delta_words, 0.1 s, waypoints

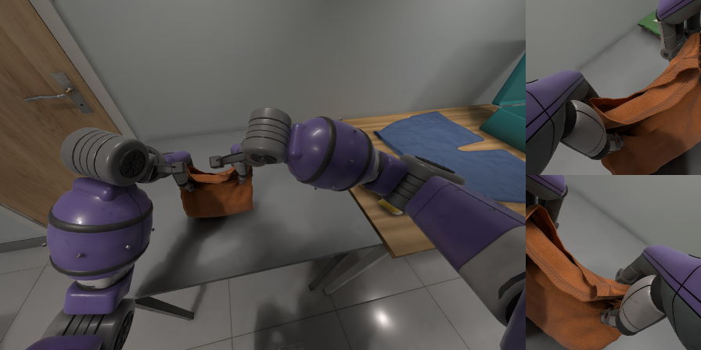R -58 351 317, -8 100 -2, -33 -1 94, 3, tips 17 39 124, 24 57 125, 4 57 125, -12 52 122. L -183 351 289, 9 100 1, 5 1 -100, 1, tips 14 -40 124, 17 -57 126, 3 -55 125, -12 -50 121. Base. Head -11 47. Camera 1284, 0 73 68, 100 0 0

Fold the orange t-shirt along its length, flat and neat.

R left 5 down 22 away 27 tipnear 8 tipright 2 close 3t503530485i496483492m500491495r499500499 L left 4 down 22 away 28 tipnear 7 tipright 1 close 1t505470485i503520491m501510495r500500500 B500500500 E501500
